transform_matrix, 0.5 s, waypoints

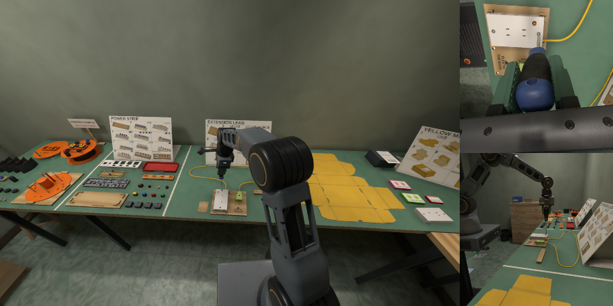R 528 176 208, -2 17 -98, 99 12 0, 31. Base. Camera 24 161 745, 75 -4 -65, -6 -100 0
matrix: -0.121 0.992 -0.023 0.528 0.977 0.123 0.171 0.176 0.173 -0.001 -0.985 0.208; gripper: 0.031
base: 0.000 0.000 0.000

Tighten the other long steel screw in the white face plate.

matrix: -0.945 0.279 -0.172 0.529 0.275 0.960 0.050 0.176 0.179 0.000 -0.984 0.208; gripper: 0.022
